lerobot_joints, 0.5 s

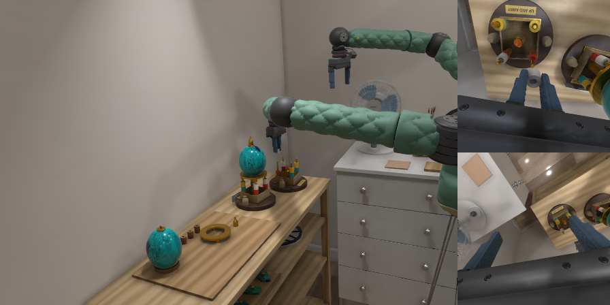R joints 119 40 -95 102 -66 98 -117, 727 -146 1328, 0 0 -100, 0 100 0, 110. L joints 99 19 -108 69 103 -80 56, 964 49 1025, 0 0 -100, -16 99 0, 21. Torso joints 702. Base. Camera -372 1497 1644, 73 -62 -30, -67 -74 -9
{"right_j1.pos": 118.6, "right_j2.pos": 40.4, "right_j3.pos": -95.2, "right_j4.pos": 102.3, "right_j5.pos": -66.3, "right_j6.pos": 98.3, "right_j7.pos": -117.3, "right_grip.pos": 100, "left_j1.pos": 99.3, "left_j2.pos": 19.2, "left_j3.pos": -107.7, "left_j4.pos": 68.8, "left_j5.pos": 103.4, "left_j6.pos": -79.5, "left_j7.pos": 56.2, "left_grip.pos": 19, "t1.pos": 701.6, "forward.pos": 0.0, "left.pos": 0.0, "turn_left.pos": 0.0}

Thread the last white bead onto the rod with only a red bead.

{"right_j1.pos": 118.6, "right_j2.pos": 40.4, "right_j3.pos": -95.2, "right_j4.pos": 102.3, "right_j5.pos": -66.3, "right_j6.pos": 98.3, "right_j7.pos": -117.3, "right_grip.pos": 100, "left_j1.pos": 98.6, "left_j2.pos": 18.6, "left_j3.pos": -107.7, "left_j4.pos": 67.8, "left_j5.pos": 102.8, "left_j6.pos": -79.0, "left_j7.pos": 55.9, "left_grip.pos": 13, "t1.pos": 701.7, "forward.pos": 0.0, "left.pos": 0.0, "turn_left.pos": 0.0}
